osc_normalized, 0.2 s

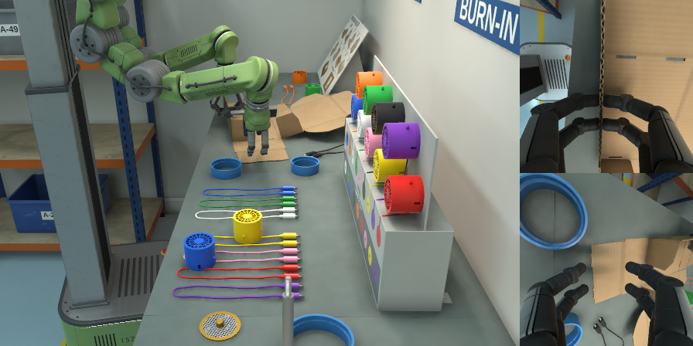R 438 -269 67, 1 47 -88, 2 88 47, 55, tips 18 -36 147, 18 35 146, -18 36 147, -18 -36 147. L 408 59 37, 3 0 -100, 100 -2 3, 0, tips 18 1 127, 18 -14 128, -18 -14 129, -18 1 128. Base. Camera 217 -1596 608, 16 89 -43, 98 -18 -2

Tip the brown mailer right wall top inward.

[0.000, -0.003, -0.003, 0.000, 0.000, 0.000, 0.12, 0.000, 0.000, 0.000, 0.000, 0.000, 0.000, 0.000, 0.000, 0.000, 0.000, 0.000, 0.000, 0.000, 0.000, 0.000, 0.000, 0.000, 0.000, 1.00, 0.000, 0.000, 0.000, 0.000, 0.001, -0.007, 0.000, 0.000, 0.000, 0.000, 0.007, 0.006, 0.000, 0.000, 0.000]
